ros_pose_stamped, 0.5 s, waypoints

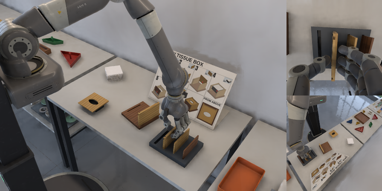R 507 -329 101, 1 -4 -100, 13 -99 4, 17, tips 0 -22 176, 30 19 178, 0 19 178, -30 19 178. Base. Camera -181 -874 974, 53 58 -62, 74 -68 0
pose: {position: {x: 0.5069, y: -0.3292, z: 0.1012}, orientation: {x: 0.998, y: 0.065, z: 0.004, w: 0.021}}
gripper: {position: 0.0172}
thumb: {thumb_x: 0.0000, thumb_y: -0.0215, thumb_z: 0.1757}
index: {index_x: 0.0303, index_y: 0.0190, index_z: 0.1779}
middle: {middle_x: 0.0000, middle_y: 0.0190, middle_z: 0.1779}
ring: {ring_x: -0.0303, ring_y: 0.0194, ring_z: 0.1779}
base: {forward: 0.0000, left: 0.0000, turn_left: 0.000}

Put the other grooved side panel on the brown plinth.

pose: {position: {x: 0.5070, y: -0.3293, z: 0.0968}, orientation: {x: 0.998, y: 0.065, z: 0.005, w: 0.022}}
gripper: {position: 0.0000}
thumb: {thumb_x: 0.0000, thumb_y: -0.0157, thumb_z: 0.1758}
index: {index_x: 0.0303, index_y: 0.0099, index_z: 0.1780}
middle: {middle_x: 0.0000, middle_y: 0.0099, middle_z: 0.1780}
ring: {ring_x: -0.0303, ring_y: 0.0101, ring_z: 0.1780}
